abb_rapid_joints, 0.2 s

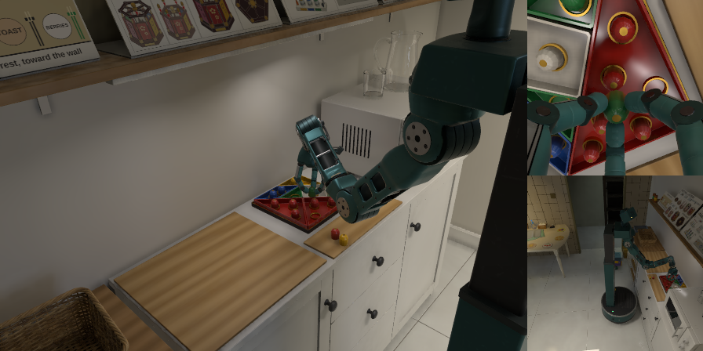R joints 11 33 92 -25 -94 -147, 562 -139 884, -1 1 -100, -61 79 1, 20, tips 0 -17 152, 16 9 152, -17 10 152. Torso joints 626. Base. Camera -306 685 1568, 71 -52 -47, -60 -80 -4
MoveAbsJ [10.8,33.0,92.1,-25.1,-93.5,-147.2], vmax, fine, tool0;
g_MoveTo 20.3;
Set_thumb [0.0,-17.0,152.4];
Set_index [16.4,9.5,152.1];
Set_middle [-16.9,9.7,152.4];
Set_torso [626.1];
Set_base [0.0,0.0,0.0];

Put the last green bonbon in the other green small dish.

MoveAbsJ [10.0,41.5,74.9,-23.2,-83.8,-146.2], vmax, fine, tool0;
g_MoveTo 5.1;
Set_thumb [0.0,-8.1,148.4];
Set_index [5.4,3.5,147.1];
Set_middle [-4.9,2.7,146.4];
